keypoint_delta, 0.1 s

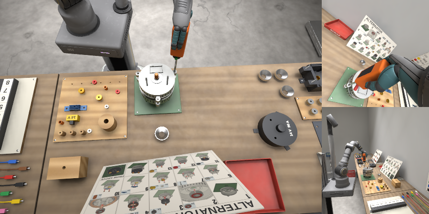R 58 386 349, 0 100 1, -24 1 -97, 36, tips 12 15 104, 17 63 105, 3 63 105. Base. Camera 674, 1 94 35, 100 -1 0

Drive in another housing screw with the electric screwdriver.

R500503500496500486504500515t502534488i500477493m500486496 B500500500
